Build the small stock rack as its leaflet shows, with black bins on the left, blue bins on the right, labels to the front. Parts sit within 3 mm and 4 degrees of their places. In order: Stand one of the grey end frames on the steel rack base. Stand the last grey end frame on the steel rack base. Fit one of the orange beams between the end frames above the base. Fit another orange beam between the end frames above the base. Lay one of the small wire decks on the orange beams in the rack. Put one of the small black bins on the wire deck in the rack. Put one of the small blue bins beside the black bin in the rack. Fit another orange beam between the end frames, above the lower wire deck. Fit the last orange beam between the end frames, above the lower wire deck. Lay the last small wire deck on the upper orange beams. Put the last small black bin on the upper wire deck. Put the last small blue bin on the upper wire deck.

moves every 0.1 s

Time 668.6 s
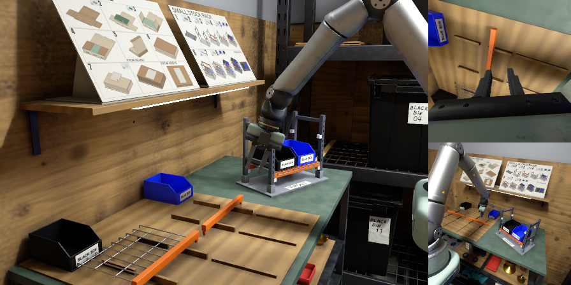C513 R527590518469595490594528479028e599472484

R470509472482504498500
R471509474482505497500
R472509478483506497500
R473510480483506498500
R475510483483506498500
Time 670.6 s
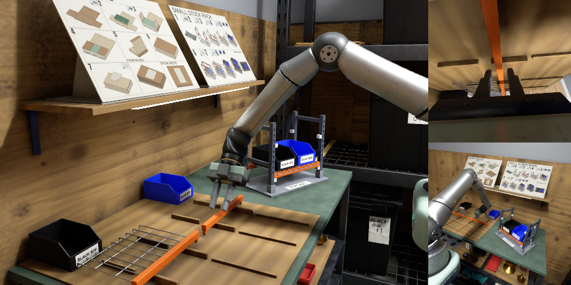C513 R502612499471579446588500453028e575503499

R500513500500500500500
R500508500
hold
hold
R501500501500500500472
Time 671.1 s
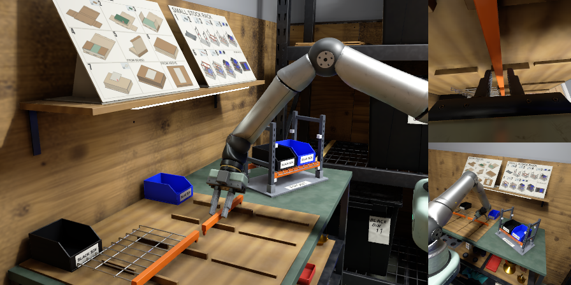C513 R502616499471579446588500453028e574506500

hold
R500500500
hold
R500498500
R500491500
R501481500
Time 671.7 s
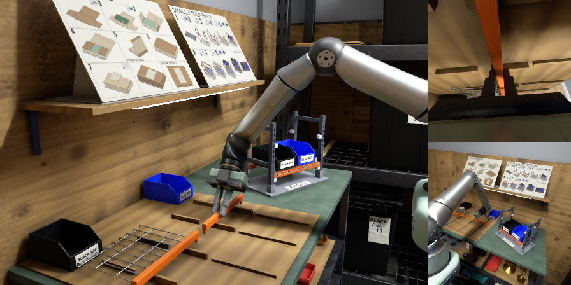C513 R502615499471579445588500453014e575505500

R505471499
R507468498
R506473498
R504482499
R502491500
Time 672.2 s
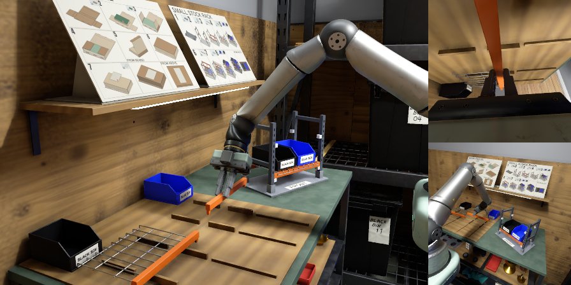C513 R505601498471579446588500453014e580494497

hold
hold
hold
R509497503500501500500
R518493506500502500500
R529488512500504500500e517479499
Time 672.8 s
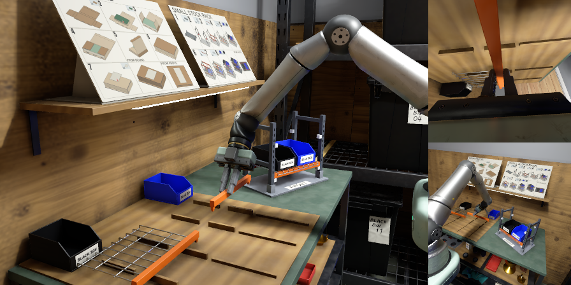C513 R509599500470579446588500452014e583491497

R539485516500506500500
R542483519500507500500
R542484523500507499500
R540484526500507499500
R539484528500508500500
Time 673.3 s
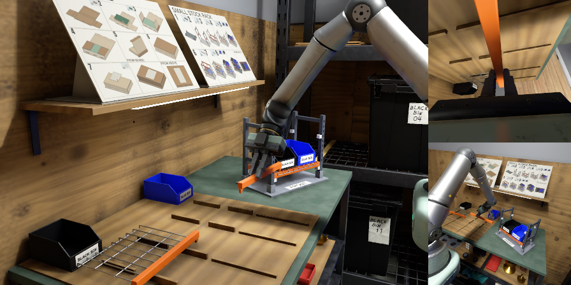C513 R531590511463579450580500441014e598477499

R538484530500509500500
R537484531500510499500
R535484533500510499500
R533485535500509500500
R532485537500508500500
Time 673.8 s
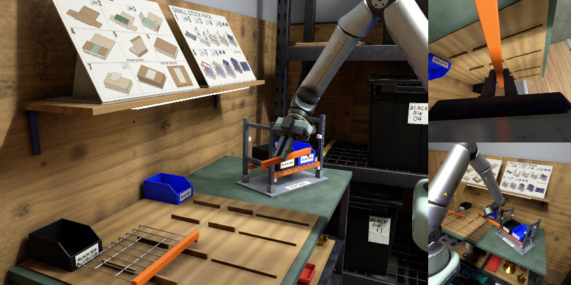C513 R551581529455579458568500427014e612469502

R531485538500507499500
R529486539500505499500
R527486541500504500500
R526486542500503500500
R525487542500502500500
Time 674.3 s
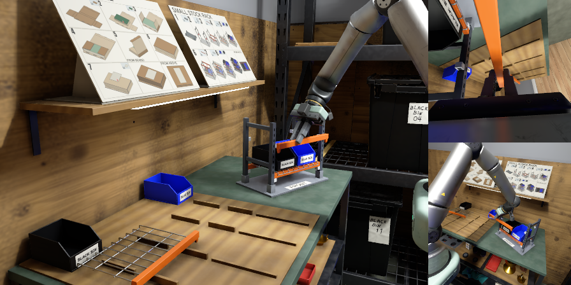C513 R568573551451579463560500420014e619468508

R521488542e499508517
R516489541
R503495531
R493501521
R492502510
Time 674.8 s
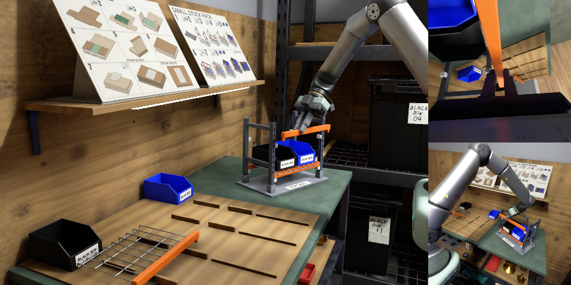C513 R573569570451579463560500420014e617474517

hold
hold
hold
hold
R501499501
R501499503500501500500
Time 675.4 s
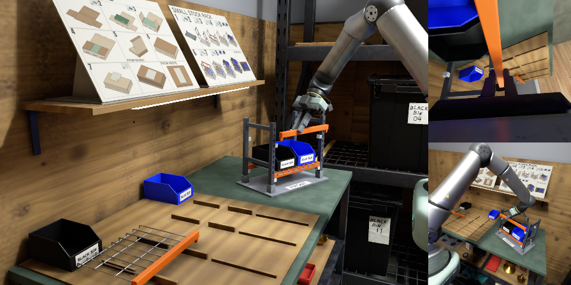C513 R572569571451579463560500420014e617474518

R498500505500503500500
R495501507500505500500
R494501508501506500500
R494501508501505500500
R494500504500503500500
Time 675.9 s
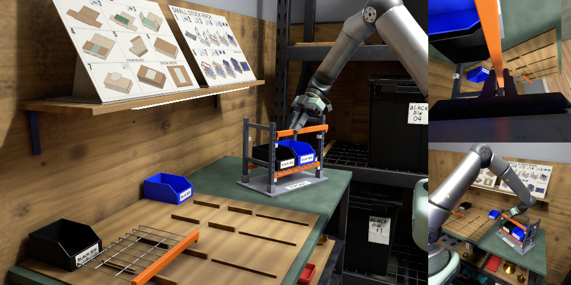C513 R570570574448579468553500415014e616475518

R495501500
R497502499500498500500
R497502501500495500500
R497502503500494500500
R498502503500495500500
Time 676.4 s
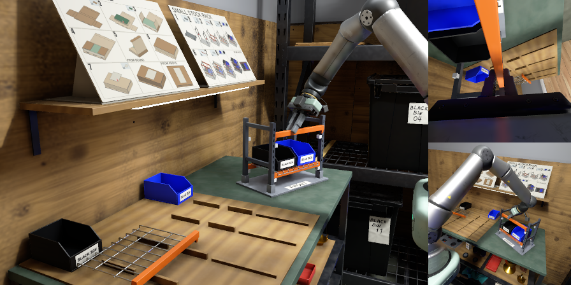C513 R568570575449579465557500418014e614477520

R500503503500497500500
R501504502
R501506500
R501508500
R500509501
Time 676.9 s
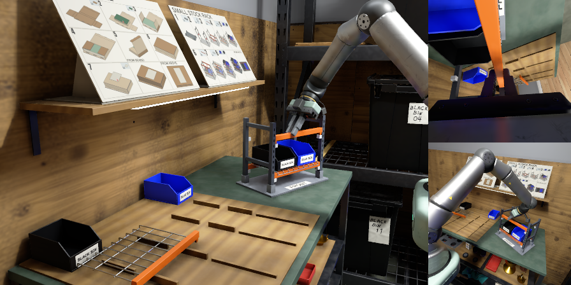C513 R568573576450579463559500420014e613479522

R500508500
R500505500
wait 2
R500500500500500500514
R500500500500500500513
hold
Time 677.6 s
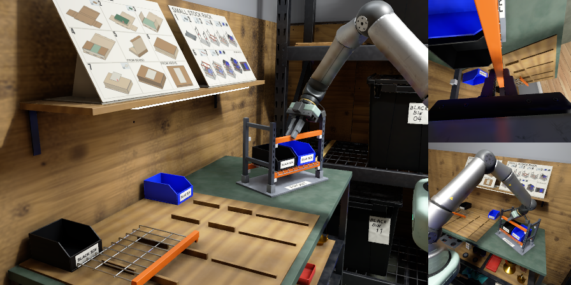C513 R568576576450579463559500420014e613480523

hold
hold
hold
R502496501
R504487503
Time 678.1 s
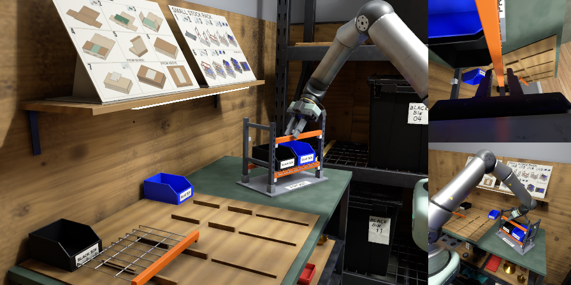C513 R569574576450579463559500420027e613480523

R505480502
R504477497
R498479483500499500500
R489487465
R482493454500498500500
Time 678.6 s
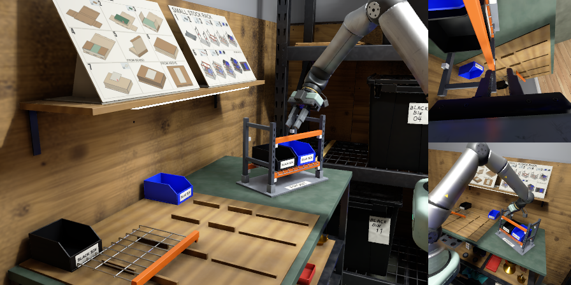C513 R566564566451579463560500420027e617472515

R480496451500497500500
R480498453500497500500
R478500453499497500500
R477502453499496501500
R476504453500495501500
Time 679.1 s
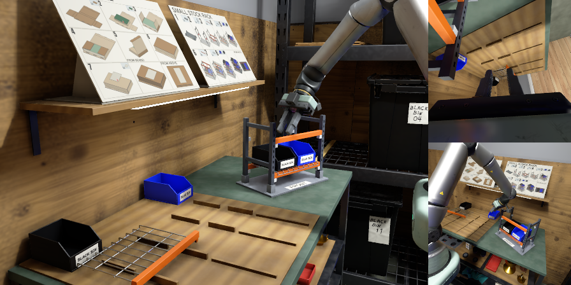C513 R554565539453578459565500424027e618465501

R476505454500495500500
R474506455499495500500
R473508456499494501500e489502486
R473509457499494501500
R472510457499494500500
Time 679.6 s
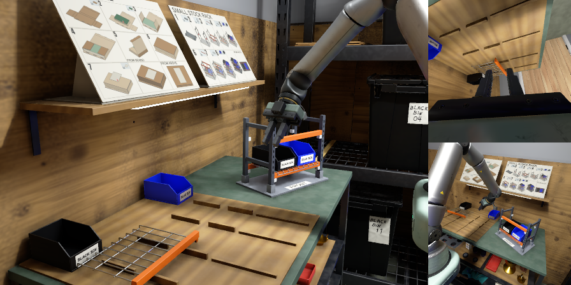C513 R539569515457577454573500432027e614465493

R471510458500494500500
R470511459500494501500
R470511459499494501500
R470511460499495501500
R469512461500495501500
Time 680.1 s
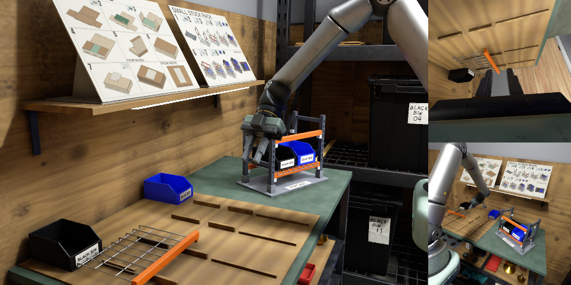C513 R522575492462577448581500441027e604469489

R468513461500495501500
R467513462499496501500
R467514463499496500500
R467514463500496501500
R467514463500497501500
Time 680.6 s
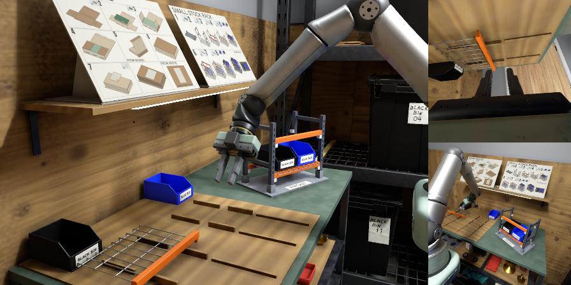C513 R503583470466576445585500448027e591479484

R466514463500498501500
R466515464500498501500e475524483
R466515465500498500500
R465515465500498500500
R465515466500498501500
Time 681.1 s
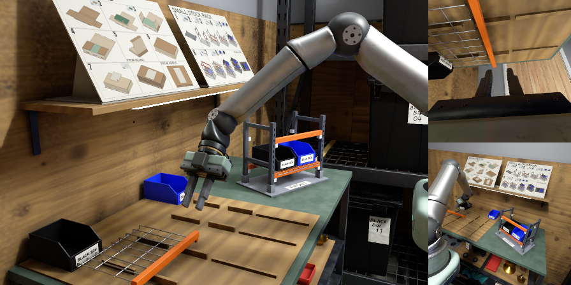C513 R484591450469576443588500452027e577493475

R465516466
R466516466500499501500
R470514471
R478510480
R487505489
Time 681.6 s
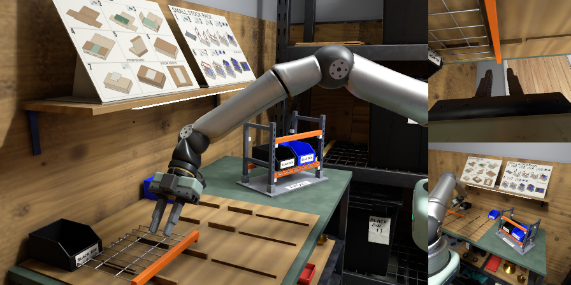C513 R469599435469576443588501453027e567511467

R494501496
hold
hold
R500507501
R501515501
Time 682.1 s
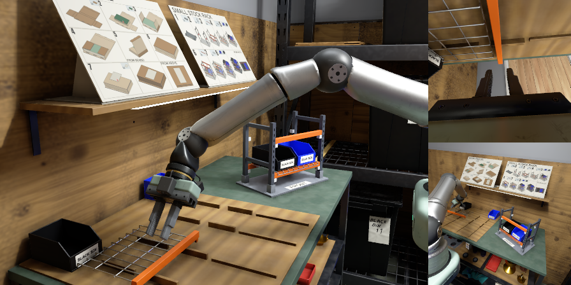C513 R468601435469576443588501453027e566513466

R501524500
R500527500
R500526501
R500521501499500500500
R500516500
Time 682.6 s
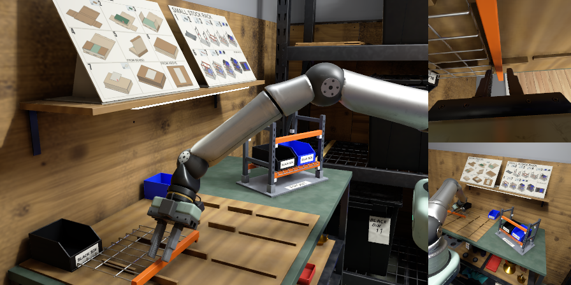C513 R468614435469575442588500453027e563521468

R500512500
R500506500
hold
hold
R501500500500500500474
hold
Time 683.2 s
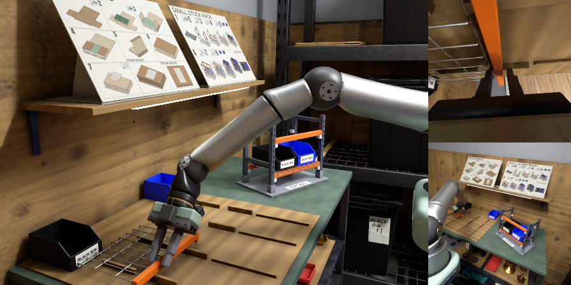C513 R468616435469575442588500453025e563523468

R500500500
hold
R500499500
R500493500
R501484500
R504473500e507479494
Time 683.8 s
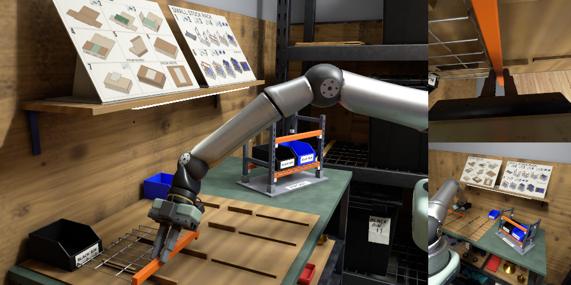C513 R468613435469575442588500453013e563521468

R506467501e509474494
R506471501e509477498
R505479502
R503490501
R501497500
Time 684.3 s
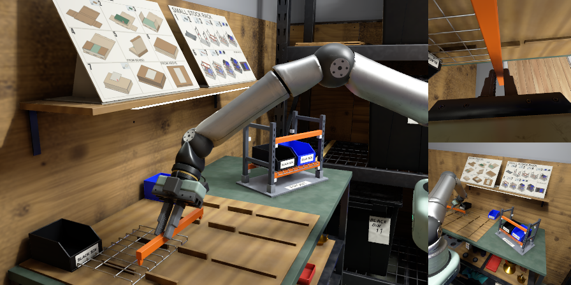C513 R471600435469575442588500453013e568510467

hold
hold
R504494508
R508488519500501500500
R513480531500502500500
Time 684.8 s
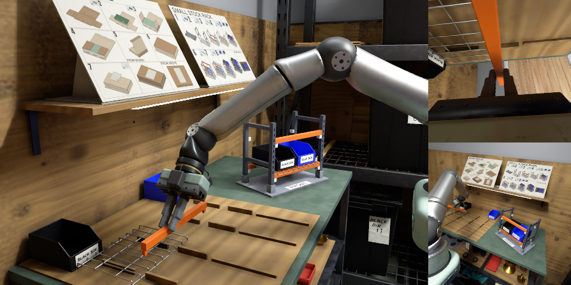C513 R474596441468575442588501452013e569507469

R517476538501503500500
R519473542500503500500
R520473543500503500500
R520474544500503500500
R520474543500503500500
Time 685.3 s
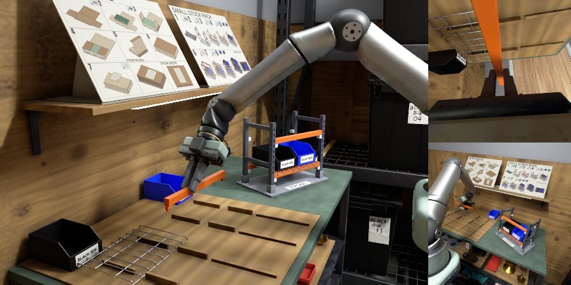C513 R485582465463575445584502446013e579491479

R520475544501503499500
R521475544501503499500
R522475543500503500500
R522476544500503500500
R521477544500503500500e517486510
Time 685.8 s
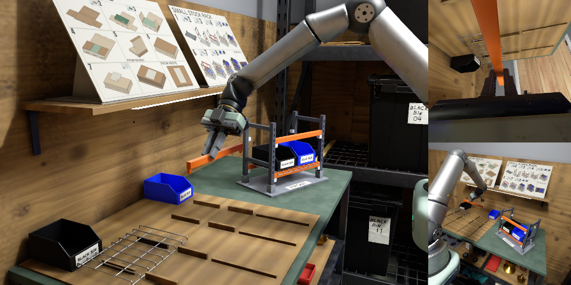C513 R497568489460575448581502441013e591480487

R521477544500504500500
R522477544501504500500
R523478544501503500500
R522479544500504500500
R522479545500504500500
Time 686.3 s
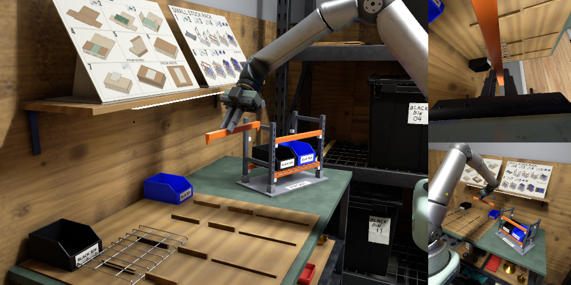C513 R509556514456575451576503435013e600473493

R523479546500504500500
R523481546500504500500
R523482546501504500500
R523482546501504501500
R522483546500504501500
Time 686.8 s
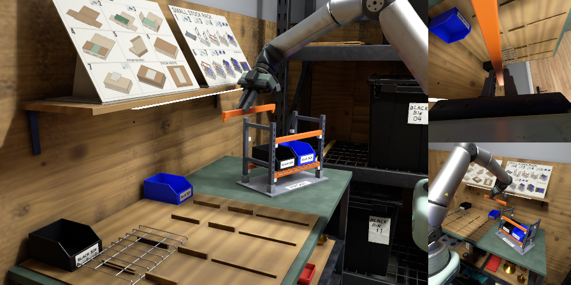C513 R522545540451575456571504429013e607471501

R522484547500505500500
R522486547501505500500
R523487548501504500500
R522489549500504500500e500510521
R522491549500504500500e500513523
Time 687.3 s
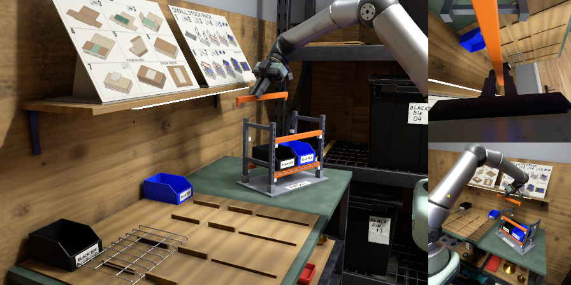C513 R535538567448576460564504424013e610474511

R521493549500504501500e501515527
R520496551501504501500e502519530
R518501551501503500500
R517506551500503500500
R514514550
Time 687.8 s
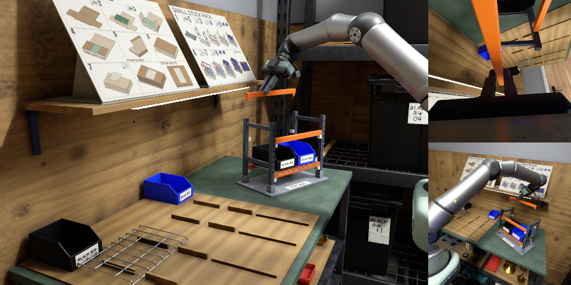C513 R546538595445576464560505420013e611487530

R509523546
R500534537
R494542528
R488547517
R485547506
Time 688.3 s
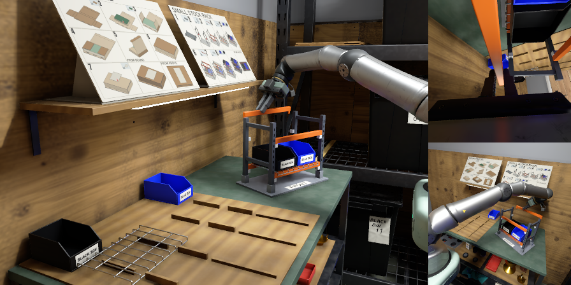C513 R544560611445575464560505420013e611512548

R492537497498500498500
R503524492496500497500
R505511494
R501502498500500499500
R500500500
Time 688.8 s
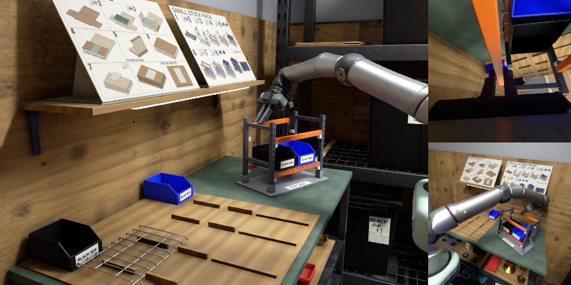C513 R544569609447576461560500420013e609515548

hold
hold
R501499500
R502499500
R504500497499498500500
R506501494499496500500
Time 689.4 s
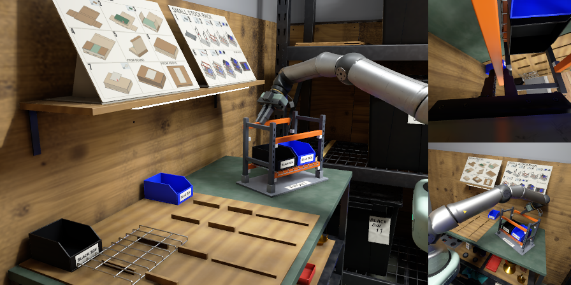C513 R545569608448575460561500421013e609515548

R507501492500494500500
R506500491500494500500
R502501493
R498501496
R498501497501502500500
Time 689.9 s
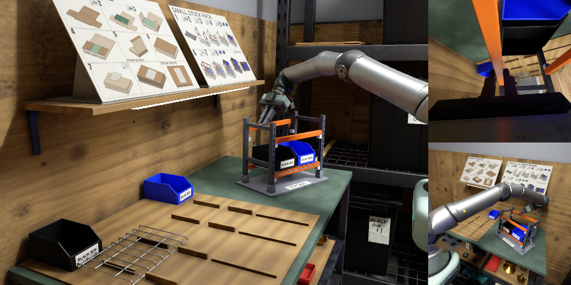C513 R546570604451575456566500425013e609513547

R501502497500505500500
R503501497500506500500
R503502498500505500500e497488491
R502503498500503500500
R501504500
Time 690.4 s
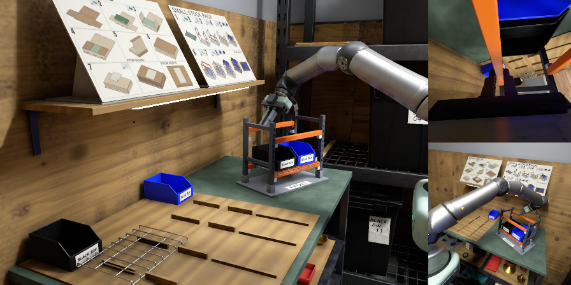C513 R547571603447575461559500420013e608506543

R502506501
R501509500
R500509500
R500508500
R500505500
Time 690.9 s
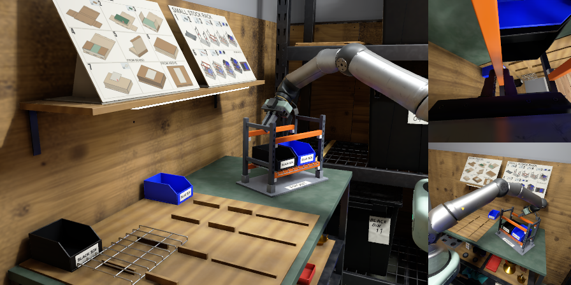C513 R548575603447575461559500420013e607508544

hold
hold
R500501500500500500514
R500501500500500500513
hold
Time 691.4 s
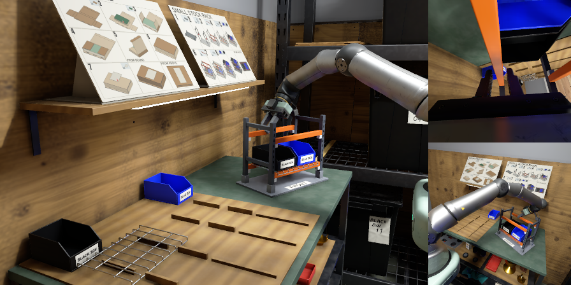C513 R548576603447575461559500420026e607508544

hold
R501498501
R503490503
R505482504
R505476501502498501500
R502474495505496502500
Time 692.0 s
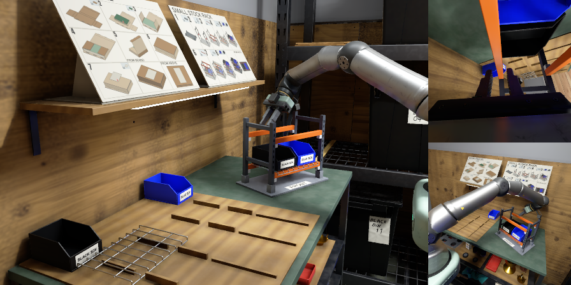C513 R550569604447575461560501420026e609505543

R494476484509493503500
R486480474512489504540
R483483470514488505540
R482484470514489505529
R481484469514489504500
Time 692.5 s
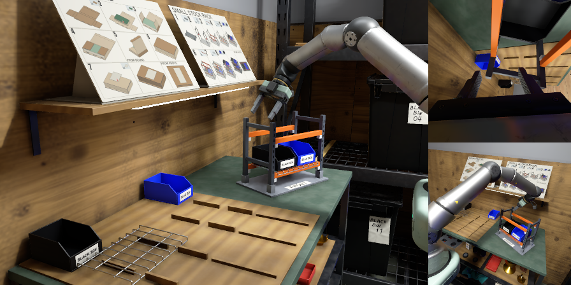C513 R543558591447579469573524436069e608488529

R479486468514489504500
R478487466514489504500
R477487464515489504500
R474489461515489503500e499480465
R472491460515490503500e498483465
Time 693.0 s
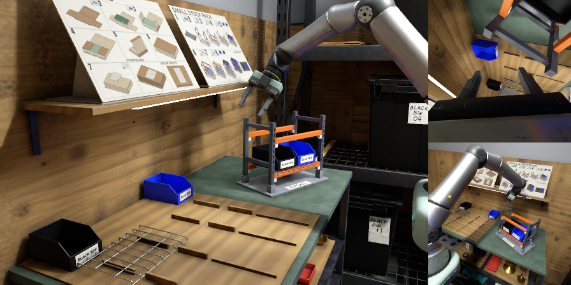C513 R530550571446582480581544462069e608475510

R471493458514490503500
R471495457513491502500
R471498456513492501500
R470500455512492501500
R471502456511492501500
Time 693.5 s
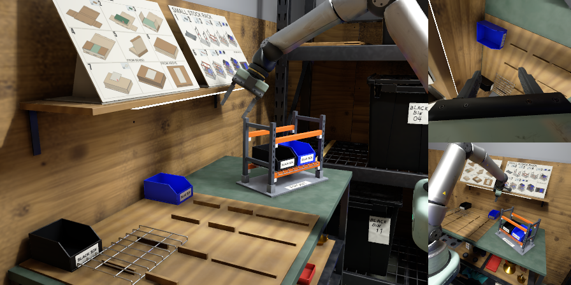C513 R513548547446584492584554489069e607469494

R471505457511492501500
R471507456511493501500
R472509456511493500500
R472511456511492500500
R472514456511492500500
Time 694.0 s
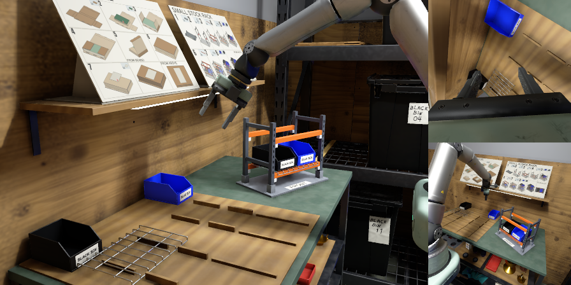C513 R497553523445584502583554514069e602469482

R473516457511492500500
R474517457512492500500
R475519458512492499500
R476522458512491498500
R476524460513490498500
